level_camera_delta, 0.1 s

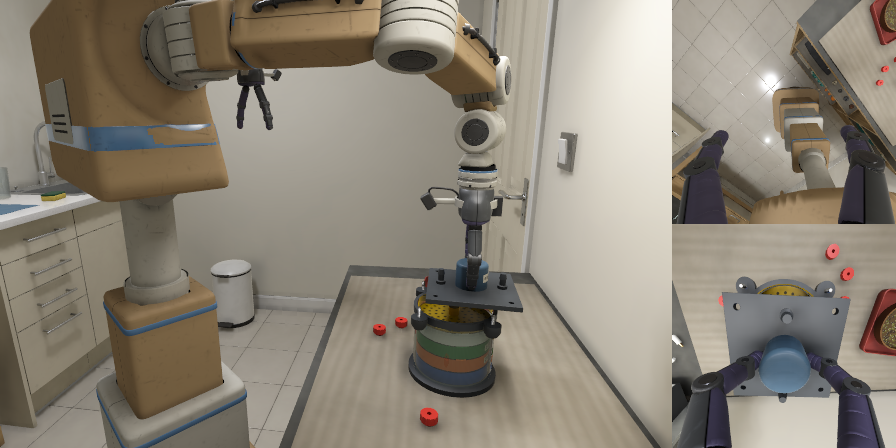R 224 265 665, 0 100 1, 25 -1 97, 44, tips 0 -30 146, 0 31 146. L -215 23 1125, 0 100 0, 65 0 -76, 126, tips 0 75 146, 0 -74 147. Base. Camera 467, 0 25 97, 100 2 0

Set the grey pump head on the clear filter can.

R495500501500500500485t500523493i500467489 L500500500 B500500500
